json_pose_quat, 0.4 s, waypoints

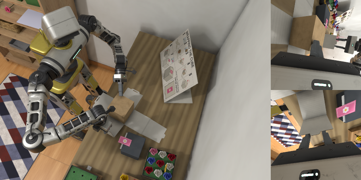R 381 -260 161, -1 -6 -100, 99 -11 0, 40. L 374 -8 134, 39 -77 -50, -7 -56 82, 0. Base. Camera 661 -543 1290, -17 45 -88, 91 41 4
{"right": {"position": [0.381, -0.260, 0.161], "rotation": [0.019, 0.744, 0.668, -0.022], "gripper": 0.040}, "left": {"position": [0.374, -0.008, 0.134], "rotation": [0.463, 0.863, 0.064, 0.193], "gripper": 0.000}, "base": [0.000, 0.000, 0.000]}

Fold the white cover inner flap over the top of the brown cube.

{"right": {"position": [0.386, -0.247, 0.091], "rotation": [-0.106, 0.734, 0.660, 0.117], "gripper": 0.035}, "left": {"position": [0.374, -0.008, 0.130], "rotation": [0.457, 0.866, 0.063, 0.191]}}
